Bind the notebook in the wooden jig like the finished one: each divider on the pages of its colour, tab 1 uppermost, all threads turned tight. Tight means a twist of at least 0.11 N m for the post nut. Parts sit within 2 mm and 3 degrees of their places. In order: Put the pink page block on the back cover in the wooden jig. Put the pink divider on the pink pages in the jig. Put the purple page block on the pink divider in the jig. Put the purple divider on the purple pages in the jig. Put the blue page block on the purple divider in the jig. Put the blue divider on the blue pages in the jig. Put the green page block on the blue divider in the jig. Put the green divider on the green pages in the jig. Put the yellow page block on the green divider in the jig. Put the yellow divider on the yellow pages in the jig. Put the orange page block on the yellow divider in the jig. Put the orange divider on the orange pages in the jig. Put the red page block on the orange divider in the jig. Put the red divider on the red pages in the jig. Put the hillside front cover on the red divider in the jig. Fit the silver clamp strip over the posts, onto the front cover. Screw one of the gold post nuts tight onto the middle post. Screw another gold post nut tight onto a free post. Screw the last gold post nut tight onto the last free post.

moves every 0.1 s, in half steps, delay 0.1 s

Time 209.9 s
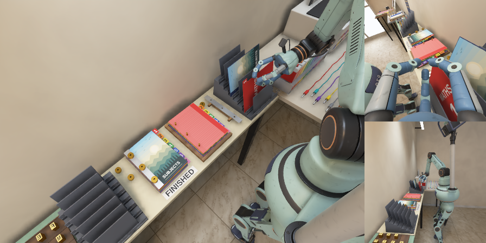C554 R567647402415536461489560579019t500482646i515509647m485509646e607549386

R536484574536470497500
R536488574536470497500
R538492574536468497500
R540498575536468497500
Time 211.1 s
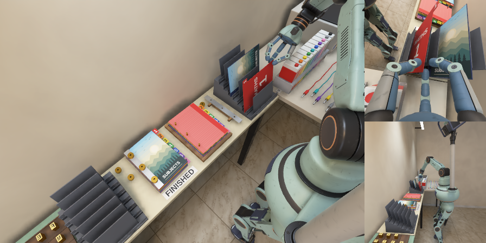C554 R588656435441566453446510583019t500482646i515509647m485509646e609564396

R503508497
hold
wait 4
Rt500505500i495497500m504498500
hold
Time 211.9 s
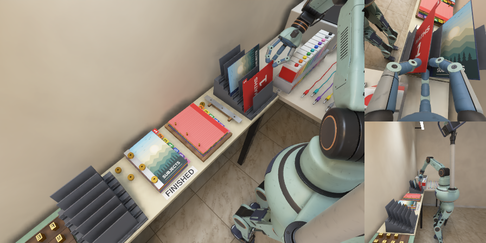C554 R589658435441566454446510583019t500482646i515509647m485509646e609565396

Rt500505500i495497500m504497500
Rt500505500i495497500m504497500
Rt500505500i495497500m504497500
Rt500505500i495497499m504498500
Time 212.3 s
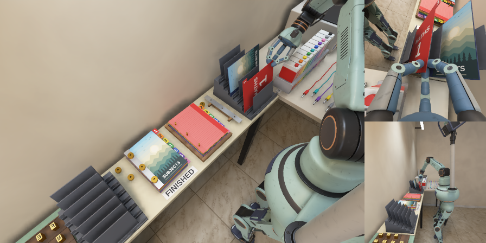C554 R589658435441566454446510583006t500489647i509505647m490506647e609565396

Rt500499500i495497499m505497500
Rt500501499i497498499m504498499
Rt500514492i483490488m516491489
Rt500526484i470483474m528483475
Rt500533476i463478460m535479462
